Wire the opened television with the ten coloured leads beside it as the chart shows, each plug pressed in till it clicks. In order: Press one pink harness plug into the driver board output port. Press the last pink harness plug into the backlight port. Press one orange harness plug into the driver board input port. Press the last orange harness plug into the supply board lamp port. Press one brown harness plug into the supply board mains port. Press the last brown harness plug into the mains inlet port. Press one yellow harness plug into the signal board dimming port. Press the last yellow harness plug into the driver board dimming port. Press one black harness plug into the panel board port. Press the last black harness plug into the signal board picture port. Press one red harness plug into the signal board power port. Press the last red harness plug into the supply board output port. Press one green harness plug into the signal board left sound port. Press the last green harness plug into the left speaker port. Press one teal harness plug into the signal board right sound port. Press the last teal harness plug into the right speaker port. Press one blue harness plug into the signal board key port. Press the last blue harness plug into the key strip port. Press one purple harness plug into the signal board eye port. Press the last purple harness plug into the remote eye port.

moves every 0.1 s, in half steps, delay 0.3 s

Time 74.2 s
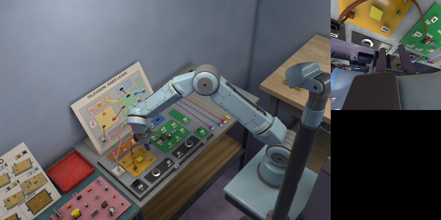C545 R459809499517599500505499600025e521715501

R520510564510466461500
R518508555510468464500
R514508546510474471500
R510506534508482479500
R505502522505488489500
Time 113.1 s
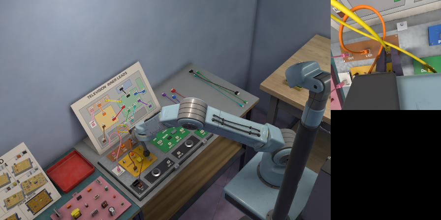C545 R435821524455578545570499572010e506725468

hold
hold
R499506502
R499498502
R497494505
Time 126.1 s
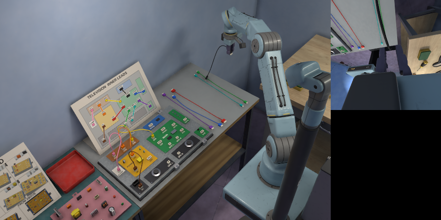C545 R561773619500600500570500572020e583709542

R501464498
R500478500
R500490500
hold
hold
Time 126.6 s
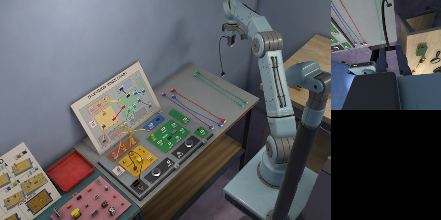C545 R561761619500600500570500571020e583707540

hold
R495508497500502500500
R486516492500508500500
R470520480500520500500
R453520466500534500500
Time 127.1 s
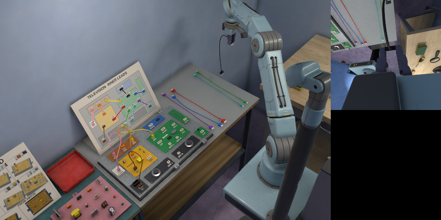C545 R561759619500600500570500571020e583707540

R434512458500548500500
R417508452500558500500
R403502448500560500500
R397500446498560499500
R386500445497560501500
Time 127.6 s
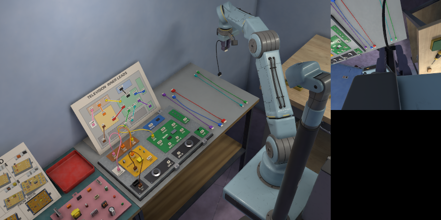C545 R551764612500600500585500552020e578703536

R380500443499560502500
R378500447500562500500
R379500452500562500500
R388500465499562502500
R402502476499560502500e442536500
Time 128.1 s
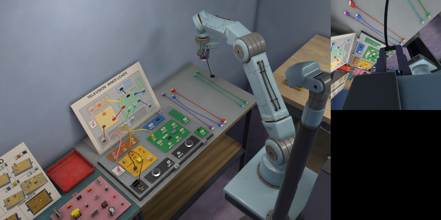C545 R522764598500600500600500498020e562701527

R415512486499560502500
R426526495498556499500
R441546497500542500500
R455564496500522500500
R467570485499490502500
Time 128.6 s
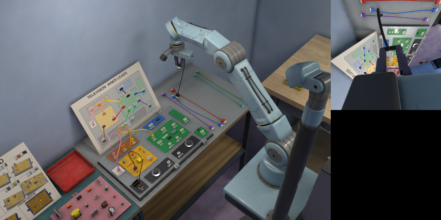C545 R493765589500600500582500443020e544709525

R471568475501460503500
R469560458502440501500
R465552446501430498500
R462548439500426500500
R464546440502426501500
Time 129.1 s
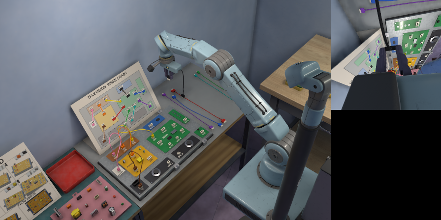C545 R481782585500600500579500439020e535718526

R465546439504426500500
R465546439509426501500
R466546437520428505500
R469544439531430510500e503470469
R472538443535440516500e507468469
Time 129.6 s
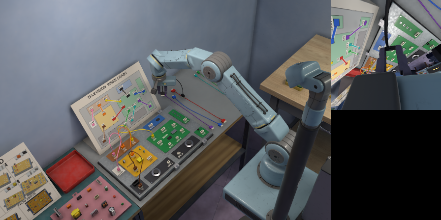C545 R471795570500600501600500503020e532717522

R475536449534450521500e501472463
R476534455532462524500
R478532463528476524500
R481532470526486523500
R481534477522490521500
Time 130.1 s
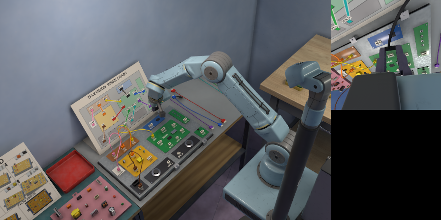C545 R463807554483596523580500560020e531711514

R482536484518496520500
R483532497516500517500
R486520503512500512500
R491510506
R499504506502502501500
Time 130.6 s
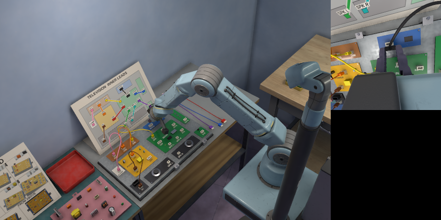C545 R457817547460583539570500572020e519712493

hold
hold
hold
R501504503501500498500
R502508501
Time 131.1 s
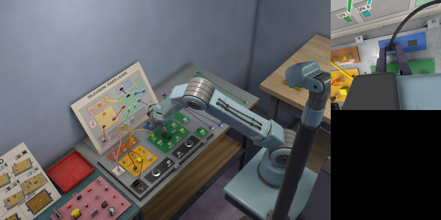C545 R455819547456579543570500572020e513717485

R502510501501500498500
R500508500
R500510500
R500512500
R500512500
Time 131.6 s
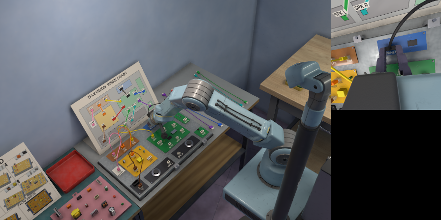C545 R455821548457579544570499572020e512718485

R499514502
hold
hold
hold
R499516502
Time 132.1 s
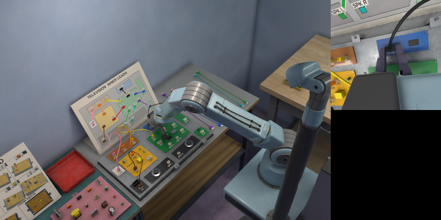C545 R455823547456579544570499572020e511720484

R499518502
R499520502
R499522502
hold
hold
R499510502
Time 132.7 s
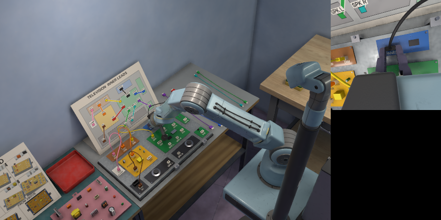C545 R455823547456578544570498572020e510721483

R499506502
hold
hold
R500500500500500500500
hold
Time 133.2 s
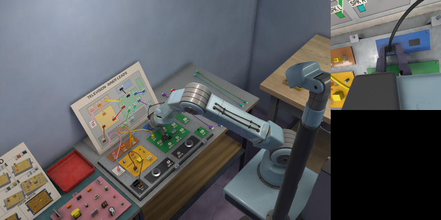C545 R455824547457579544570498572020e510721483

hold
hold
R500500500500500500510
hold
hold
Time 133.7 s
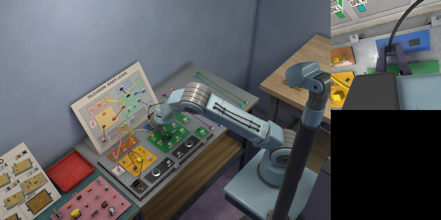C545 R455824547457579544570498572020e510721483

hold
hold
R502498497498500499500
R508488491497496498500
R517468480494492494500
R526456473492488490500
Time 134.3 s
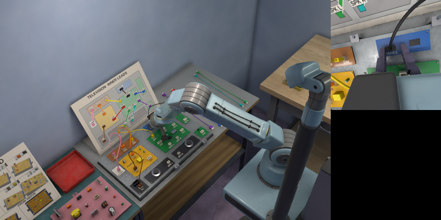C545 R455824547456579544570499572030e510721483

R525450478491484488500
R524450484489480487500
R522448490489480487500e587456588
R519452500491480485500e577474582
R512458507489478484500e567488578
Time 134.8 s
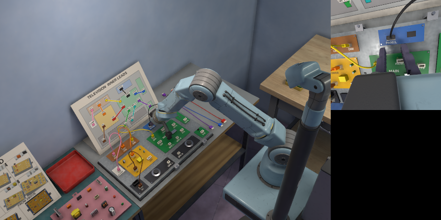C545 R460816542459584536564498577030e521710491

R512460514489478484500e558496573
R515460521487474478500e550508568
R518460532487468471500e539520566
R522470541487464468500e521528557
R522486544488462467500e496536545
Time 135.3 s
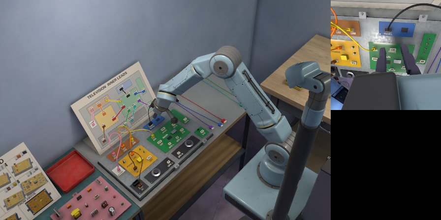C545 R465803543466592520547498588030e541703512

R521506546491460464500
R523524551494460464500
R524534552497460463500
R524538552500460462500
R524538552504460463500
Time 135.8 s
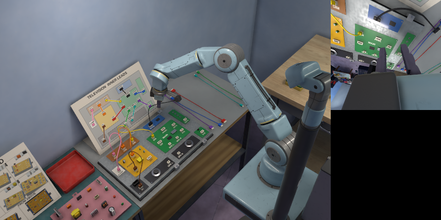C545 R471797553491600503515499599030e544711526

R525540555507460462500
R523538554510460464500
R522538556512460465500
R522536556514460466500
R521536555517462468500
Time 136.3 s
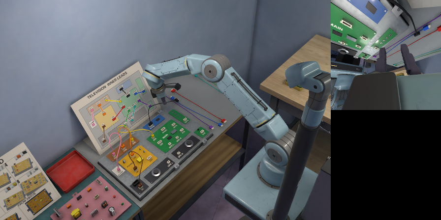C545 R477807568525597506478500598030e532727530

R516532550517466473500
R514526542516470477500
R509518531512478484500
R506512520508486491500
R503506511505494496500
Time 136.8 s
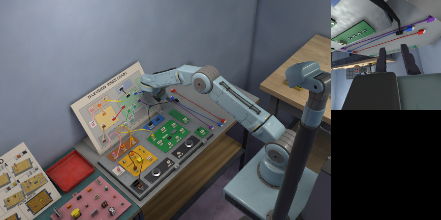C545 R483816582547583530446500584030e522739528

hold
hold
hold
R506506506497498505500
R515512514493498515500
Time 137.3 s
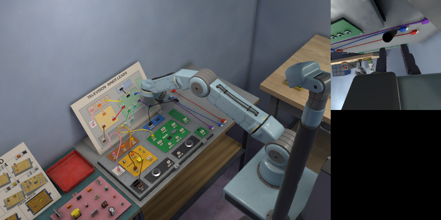C545 R484819587549577541436500577030e520742528

R527520528489500526500
R535528535485500533500
R532536531485500528500
R523538523490500520500e548506544
R513536513495500511500
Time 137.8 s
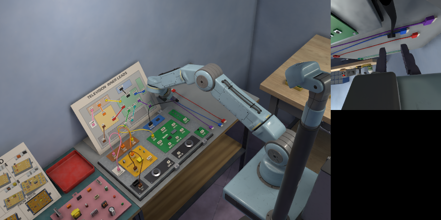C545 R489823592538585536436496577030e526739533

R507528507
R502518501
R500510500500500500470
R500504500
hold
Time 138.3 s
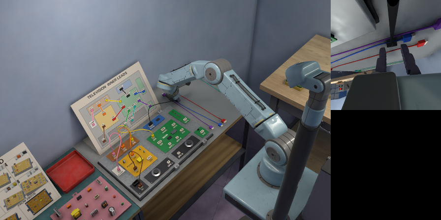C545 R493832596527591531437493577030e536740542

hold
hold
hold
hold
hold
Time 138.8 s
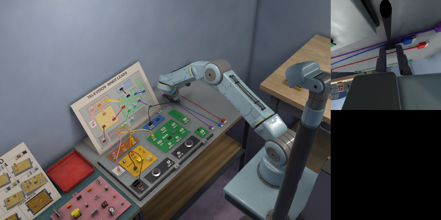C545 R493832596527591531437493577020e536741542

R499490497
R498480492
R495468478495508504500
R490462466489518510500
R488462455486528519500
R485470444482538526500
R483474443482542529500
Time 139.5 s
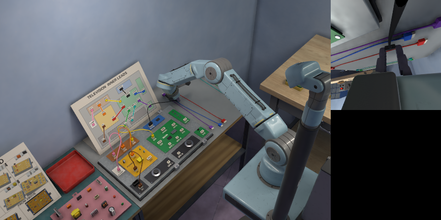C545 R493829593526592529438493579020e537737541

R482476442484542530500
R480476441486544534500
R479476443490544536500
R481476444493544535500
R479478443495544535500
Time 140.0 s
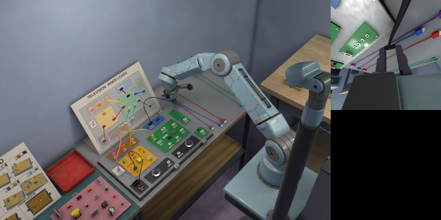C545 R488820579510599509470494595020e545727541

R478484440498542534500
R477490437502542534500
R481494444505540531500
R480498448505536526500
R483500455506532525500
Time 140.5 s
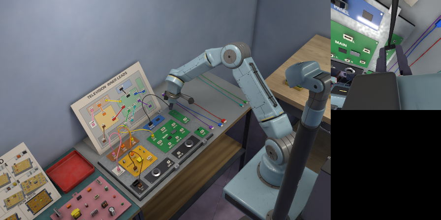C545 R482815563479598506513497599020e553715537

R486500461506526520500
R489500468507520516500
R492502471506520513500
R492500471506520513500
R490502470508522514500
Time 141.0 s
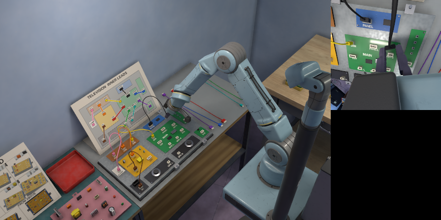C545 R478814550460589521544499590020e543704517

R487504468511522513500
R485506470512524514500e447518407
R486512480511520513500e454526430
R485522491508516510500e457532451
R486524496e467528473
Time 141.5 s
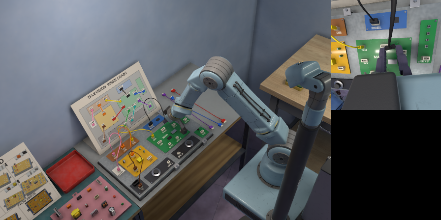C545 R475814542454582535560500580020e528703492

R492518502502504501500e481520493
R497510505e492510502
Re496504502
hold
hold
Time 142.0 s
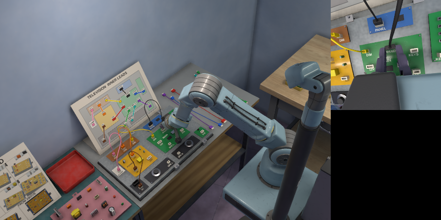C545 R472819539453575546570500572020e518710481

R501504498499498497500
R501506498
R501508498
R500508500
R500508500
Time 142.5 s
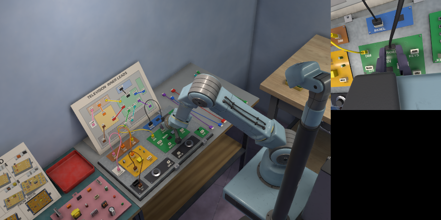C545 R471820539453576545569499572020e518710481

R500510500
R500512500
R500512500
R500512500
hold
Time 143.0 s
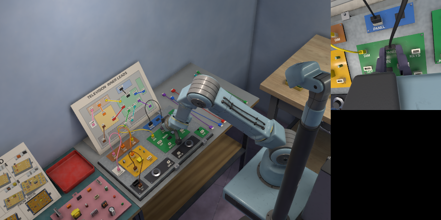C545 R472822539453576545569499572020e517712481

hold
R500512500
R500514500
hold
hold
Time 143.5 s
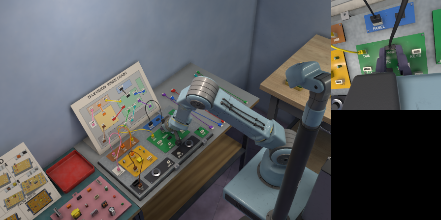C545 R471822539453575546569499572020e516713481

R500516500493500493500
R499518502488500488500
R499518502487500487500
R499514502488500488500
R499514502488500488500
R499514502488498488500
